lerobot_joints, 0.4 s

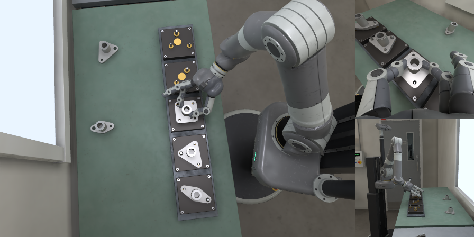R joints 22 27 -23 140 -83 -78 125, 424 -52 108, 44 66 -61, 84 -55 1, 30, tips 0 -28 175, 30 95 176, 0 25 178, -30 94 176. Torso joints 779. Camera 424 201 1095, 3 -20 -98, -98 -17 1
{"j1.pos": 22.3, "j2.pos": 27.5, "j3.pos": -23.1, "j4.pos": 140.3, "j5.pos": -83.1, "j6.pos": -77.6, "j7.pos": 124.7, "grip.pos": 20, "thumb_x.pos": 0.0, "thumb_y.pos": -28.5, "thumb_z.pos": 175.3, "index_x.pos": 30.3, "index_y.pos": 94.9, "index_z.pos": 176.5, "middle_x.pos": 0.0, "middle_y.pos": 24.9, "middle_z.pos": 177.8, "ring_x.pos": -30.3, "ring_y.pos": 94.4, "ring_z.pos": 176.5, "t1.pos": 779.2}

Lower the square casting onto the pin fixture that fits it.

{"j1.pos": 22.3, "j2.pos": 29.1, "j3.pos": -22.7, "j4.pos": 140.3, "j5.pos": -81.9, "j6.pos": -76.9, "j7.pos": 122.6, "grip.pos": 10, "thumb_x.pos": 0.0, "thumb_y.pos": -7.9, "thumb_z.pos": 167.6, "index_x.pos": 30.3, "index_y.pos": 94.8, "index_z.pos": 176.6, "middle_x.pos": 0.0, "middle_y.pos": -6.7, "middle_z.pos": 164.6, "ring_x.pos": -30.3, "ring_y.pos": 95.1, "ring_z.pos": 176.0, "t1.pos": 779.3}
